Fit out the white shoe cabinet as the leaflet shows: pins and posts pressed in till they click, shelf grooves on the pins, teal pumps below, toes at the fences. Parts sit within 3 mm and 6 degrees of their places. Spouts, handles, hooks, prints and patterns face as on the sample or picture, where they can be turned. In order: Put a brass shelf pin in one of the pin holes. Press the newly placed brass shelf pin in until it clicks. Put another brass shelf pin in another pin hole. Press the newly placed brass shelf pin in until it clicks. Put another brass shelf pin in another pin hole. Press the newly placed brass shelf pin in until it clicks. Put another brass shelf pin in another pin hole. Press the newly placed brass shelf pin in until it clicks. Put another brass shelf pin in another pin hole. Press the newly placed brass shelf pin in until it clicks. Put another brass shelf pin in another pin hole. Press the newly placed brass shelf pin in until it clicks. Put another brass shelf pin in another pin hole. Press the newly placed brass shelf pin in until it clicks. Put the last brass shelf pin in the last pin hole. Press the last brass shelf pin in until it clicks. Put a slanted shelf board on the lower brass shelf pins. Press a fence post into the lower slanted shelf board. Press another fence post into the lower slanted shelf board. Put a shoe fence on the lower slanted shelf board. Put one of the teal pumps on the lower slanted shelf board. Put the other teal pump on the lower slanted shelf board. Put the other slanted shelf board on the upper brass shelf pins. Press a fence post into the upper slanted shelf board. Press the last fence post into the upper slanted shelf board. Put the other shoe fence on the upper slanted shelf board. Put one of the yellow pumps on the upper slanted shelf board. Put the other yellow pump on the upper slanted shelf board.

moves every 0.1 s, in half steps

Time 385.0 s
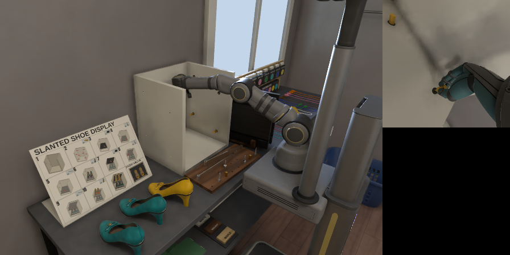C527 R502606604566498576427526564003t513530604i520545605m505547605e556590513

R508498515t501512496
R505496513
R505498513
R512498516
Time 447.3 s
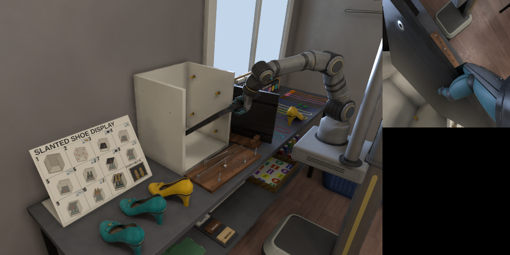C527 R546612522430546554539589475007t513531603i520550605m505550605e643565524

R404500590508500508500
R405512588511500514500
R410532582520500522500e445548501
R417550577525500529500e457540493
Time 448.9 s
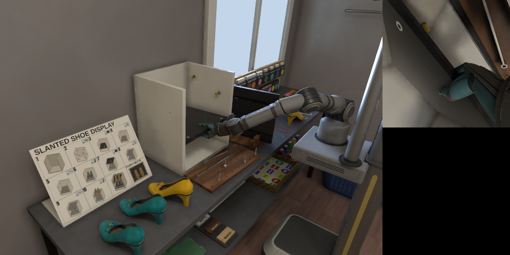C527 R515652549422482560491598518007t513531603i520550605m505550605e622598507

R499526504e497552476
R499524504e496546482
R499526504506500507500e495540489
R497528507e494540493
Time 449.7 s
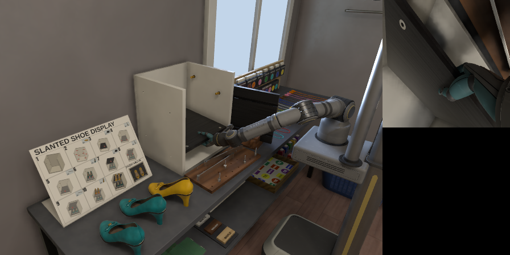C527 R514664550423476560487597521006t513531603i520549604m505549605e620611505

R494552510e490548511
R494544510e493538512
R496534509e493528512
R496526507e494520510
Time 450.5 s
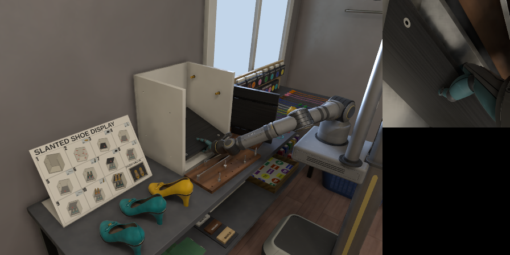C527 R513673551424474559484596523005t512529604i519548604m505546604e618621507

R501506504e497496505
Re497494505
Re499494502
Re498494500
Re498494500
Re498494500
R499496502503500503500
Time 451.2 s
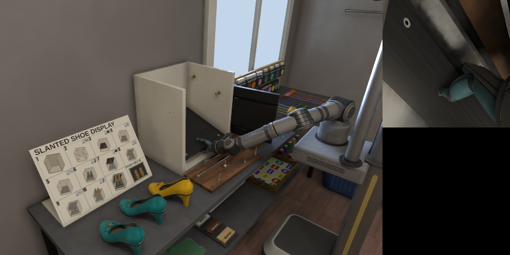C527 R513673551424474559484596523006t511529604i519548603m505546604e618621507

Rt507546466
hold
hold
R500496502503500503500
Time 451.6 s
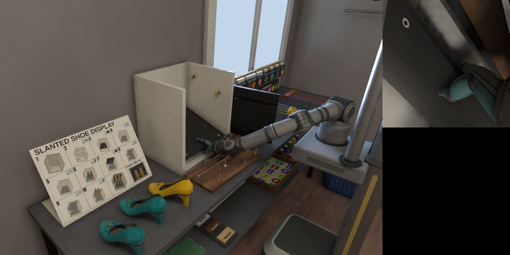C527 R513673551424471558482595524006t512529604i519548604m505547604e618622507

hold
hold
hold
R500494502503500503500
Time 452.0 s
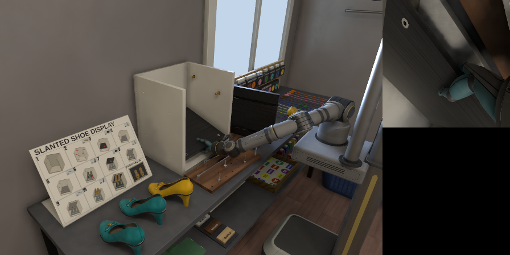C527 R513673551425469558480595525006t512529604i519548604m505547604e619623506

hold
R500496502503500503500
hold
hold
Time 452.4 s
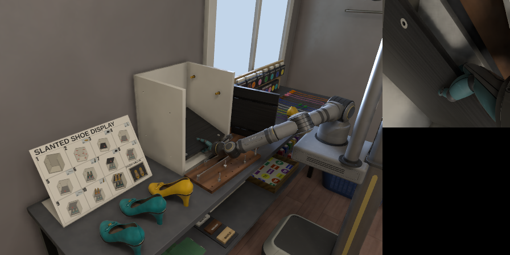C527 R513673551425467558479594526006t511529604i519548604m505547604e619624506

R500500502497500497500t502530485i498487495m499484491
Rt500503499i500499499m500498499
Rt500499500i500501500m500501500
Rt500499500i500502500m500502500
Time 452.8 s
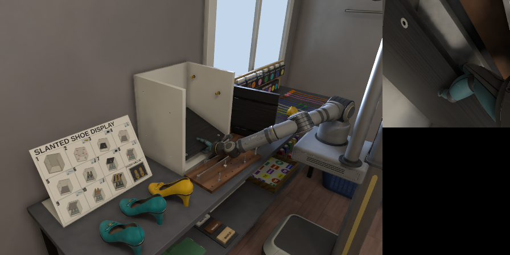C527 R513673551425468558480595525009t512527604i520549603m505548604e619624506

Rt500499500i500502501m500502500
Rt500498500i500503501m500502500
Rt500492499i500511501m500508500
Rt501487500i501520502m500514501
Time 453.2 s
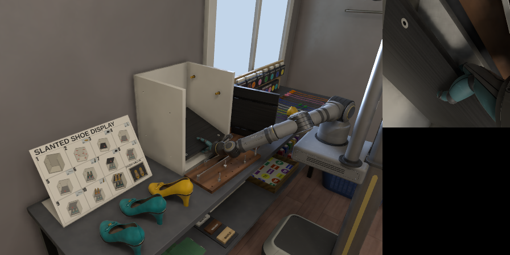C527 R513673551425469558480595525019t512522604i519554604m505554604e619624506

Rt501490500i500522501
Ri500510501
Rt500499500i500499500
R502498501i500494500
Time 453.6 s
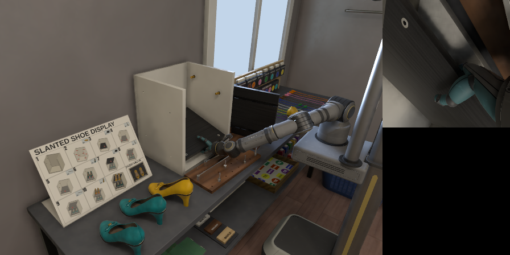C527 R513673551425469558480595525038t513515604i520568605m505564605e619624506

Ri500495500
Ri500497500
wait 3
R500500502
R502506500497500497500
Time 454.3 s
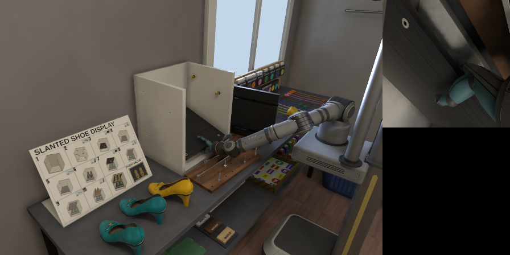C527 R513673551425469558480595525036t513515604i520564605m505564605e619623506

R506510499495500495500
R507510496492500492500
R513508493489500488500
R516506488483500481500
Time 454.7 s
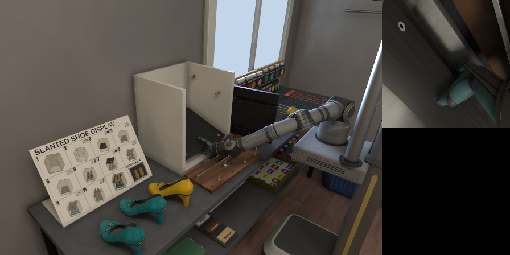C527 R514674550424475559485597521036t513515604i520564605m505564605e619622506

R523504484480500476500
R528504481474500469500
R532504480470500466500
R534504480467500463500
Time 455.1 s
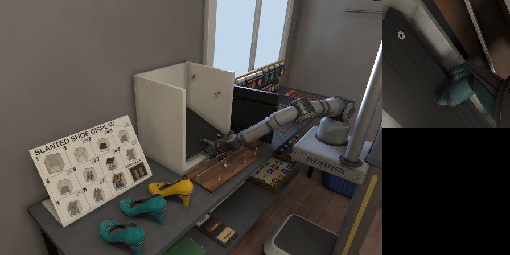C527 R518676548421495562500600508036t513515604i520564605m505562605e618611508

R533502482464500461500
R531500483464500461500
R529496483464500461500
R525492486464498461500
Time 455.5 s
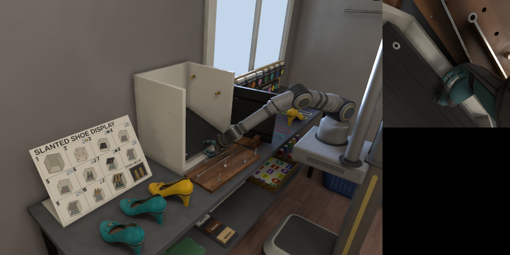C527 R523678544424523560521597489036t513515604i520564605m505564605e617599519

R524488488464498461500t500502500i500497500m500497500
R524480488465500463500t500504500i500495500m500495500
R524474486468502468500i500495500m500495500
R525472486468514479500t500504500
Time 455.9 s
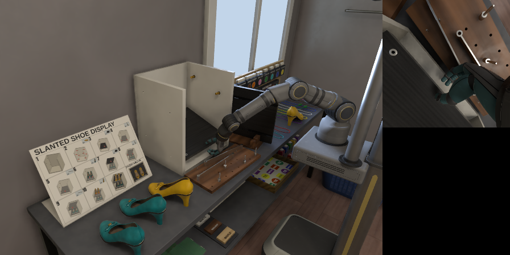C527 R527676542431547554539588473028t513518604i520559605m505559605e616594530

R524472486469526491500t500499500i500499500m500499500
R520480489470536497500t501513498i499493499m500493498
R517488494471542500500t500501500i500499500m500499500
R515494494472544502500t501509499i500495499m500496499
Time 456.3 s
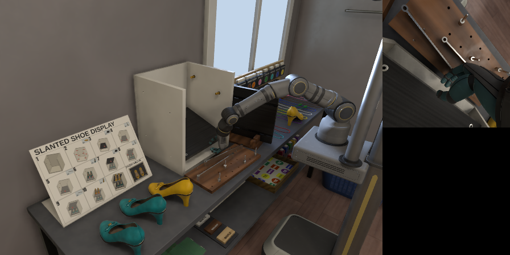C527 R531673540442558557534581452019t513524604i519555605m505555605e617592534

R516496496472544502500t499496501i501503500m500503501
R518496498472544504500
R520494497470544505500
R525490494470544503500
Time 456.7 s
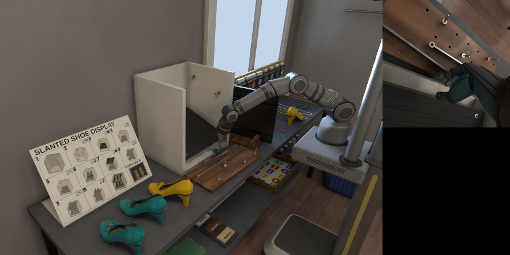C527 R534673540455566560518573434024t513521604i520558605m505557605e618590536

R529486493470544503500
R537484491470544503500
R541484490470544503500
R545484492470542503500
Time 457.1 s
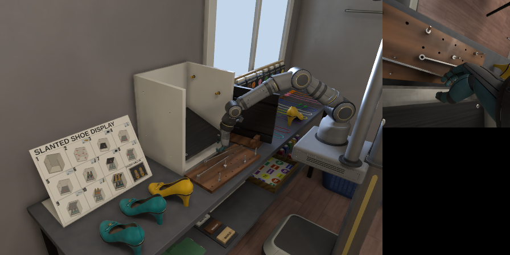C527 R539671538468575558500562421024t512521604i520558605m505558605e621585539

R547484489470542503500
R547486489472542502500
R547486489472544502500
R545488492472544502500
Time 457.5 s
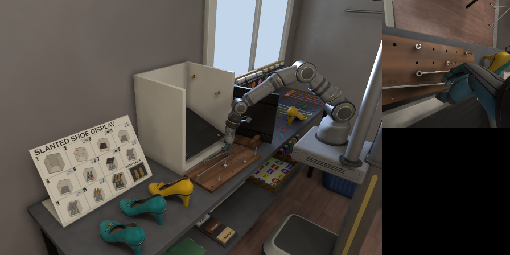C527 R547669536479583552480549415024t512521604i520558605m505558605e626578541

R546488493470544503500
R544488494472542502500
R542486494474540502500
R536488496478534501500
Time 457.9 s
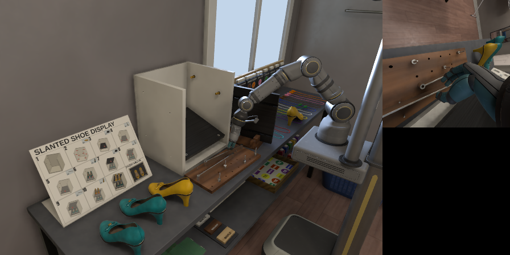C527 R554668534489590543460536415024t512521604i520558605m505558605e631572543

R530490497480528501500
R524492497484522502500
R518494500488516501500
R512496499
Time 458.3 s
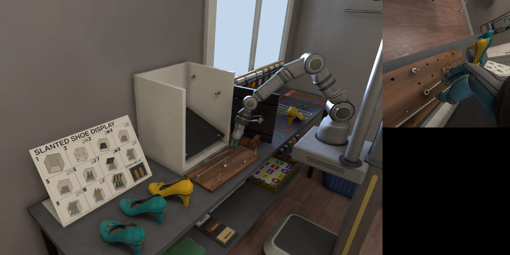C527 R558667533493593536450528418024t512521604i520558605m505558605e635569545

hold
R504498501498502500500
hold
hold
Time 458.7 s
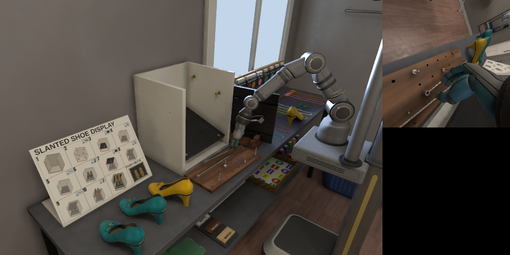C527 R558667533493593536449527418024t512521604i520558605m505558605e635569545

hold
B500501500
B499509500
B498522500
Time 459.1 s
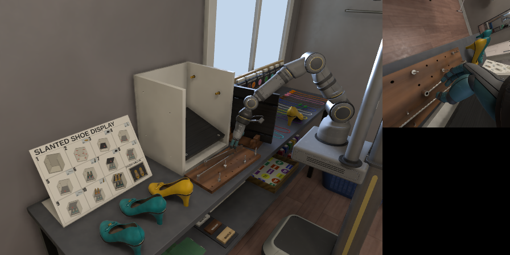C527 R557666532493593535449527418024t512521604i520558605m505558605e635569544

B498530501
B498527501
hold
hold
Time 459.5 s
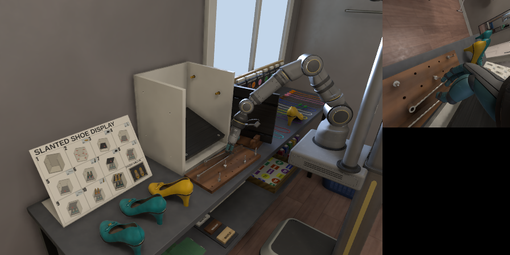C527 R551667524493593536449528418024t512521604i520558605m505558605e629569536

hold
hold
hold
hold
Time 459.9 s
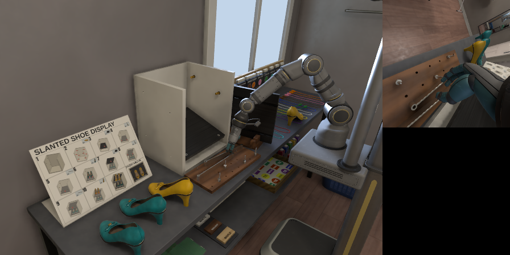C527 R552667525493593536449527418024t512521604i520558605m505558605e629569537

hold
R509504502498502500500
R515508503494504501500
R525512502490506500500
R532516505488508501500
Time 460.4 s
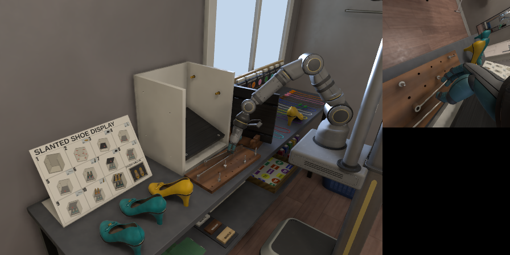C527 R554668524493594533447525419024t512521604i520558605m505558605e630569538

R541522507482510500500
R549524509475512500500
R558520513469516497500
R563512516464518496500
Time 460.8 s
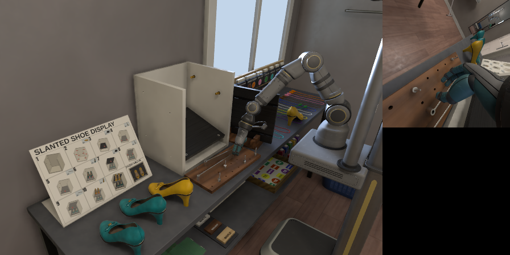C527 R562672525496598521442515420024t512521604i520558605m505558605e633568545

R559496517464518496500
R551488517466516496500
R538492514472514496500
R526504513479510497500
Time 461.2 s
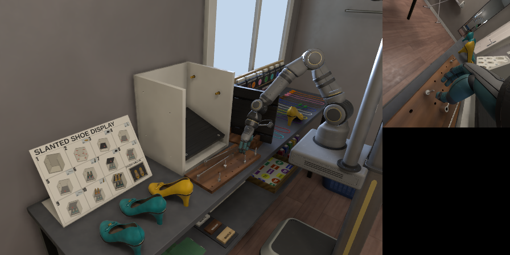C527 R570671527499600504435503424024t512521604i520558605m505558605e639568554

R516516509
R509522504
R504518501
hold
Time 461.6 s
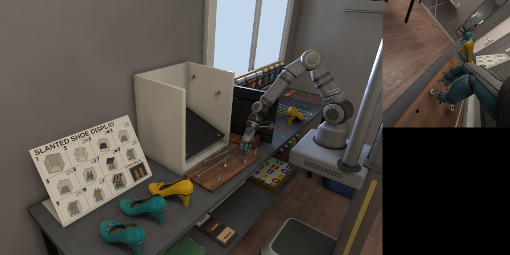C527 R571674527500600500434500425024t512521604i520558605m505558605e639570559

R500504502
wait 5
R500500500
hold
hold
R499508502
R499518502
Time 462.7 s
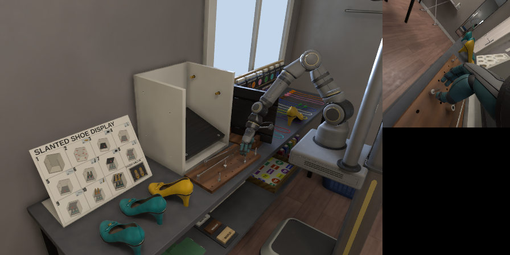C527 R571675527500600500434500425024t512521604i520558605m505558605e639570559

R498530500
R498536500
R498540500
R499540502
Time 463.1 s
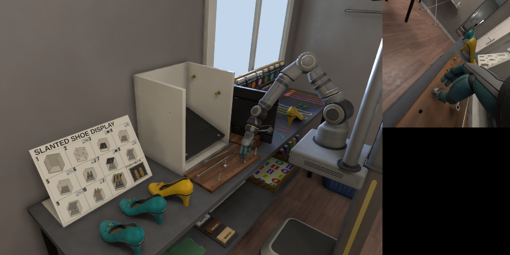C527 R571680527500600500434500425024t512521604i520558605m505558605e636574562

R499536502
R500530502
R500522500
R502516500
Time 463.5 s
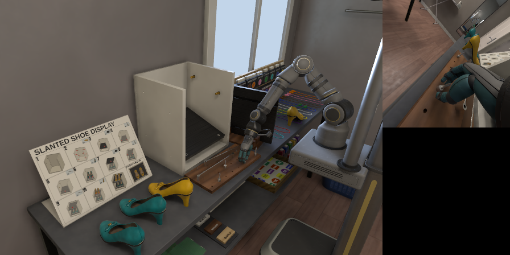C527 R570685528500600500434500425024t512521604i520558605m505558605e634578565

R500510500
R500506502
hold
Rt500503500i500498500m500497500
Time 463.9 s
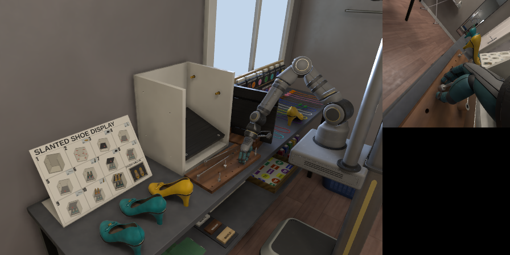C527 R570686527500600500434500425024t512521604i520558605m505558605e633579566

Rt500506500i500496500m500495500
Rm500495500
Rt500505500i500496500m500495500
Rt500504500i500496500m500495500
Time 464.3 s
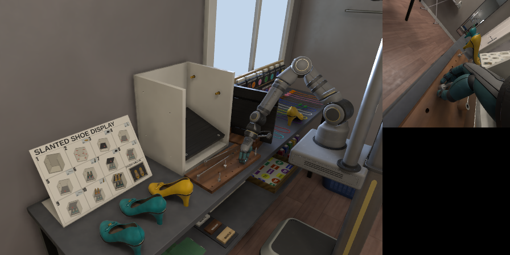C527 R570687528500600500434500425014t513527604i520554605m505552605e633579566

Rt500504500i500496500m500495500
Rt500504500i500496500m500494500
Rt500499500i500496500m500499499
Rt500502499i499500500m500498499
